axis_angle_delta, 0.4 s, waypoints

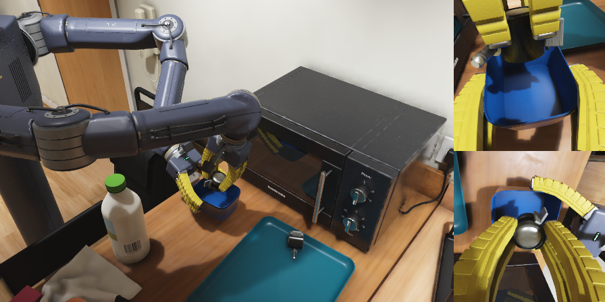R 708 -117 1070, -25 12 -96, -86 43 28, 32. L 695 -109 995, 76 -51 -40, -56 -83 0, 90. Camera 861 -839 1738, -14 78 -62, 99 17 -1

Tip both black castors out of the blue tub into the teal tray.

right position: -1.0 0.3 -3.7; rotation: 0.68 0.14 -0.72 0.1; gripper: 2.7
left position: 0.0 0.0 0.0; gripper: 8.6
